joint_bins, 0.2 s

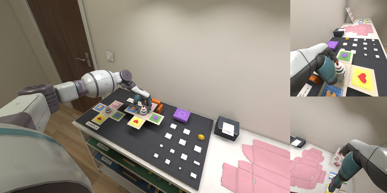R joints 80 70 -32 111 -107 95 -150, 632 -441 534, 0 0 -100, 100 0 0, 119, tips 21 -14 152, 30 130 154, 6 130 155. L joints 56 66 -50 77 116 -67 -44, 640 476 114, -27 -27 -92, -71 71 0, 26, tips 21 -26 153, 22 -87 154, 9 -56 78. Torso joints 532. Base. Head 39 37. Camera 142 56 722, 62 51 -60, 63 -77 0

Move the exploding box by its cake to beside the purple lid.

128 127 128 127 127 128 128 255 128 128 128 128 128 128 128 128 128 144 112 124 101 123 117 122 22 128 128 128 128 128 128 128 128 128 128 128 128 128 128 128
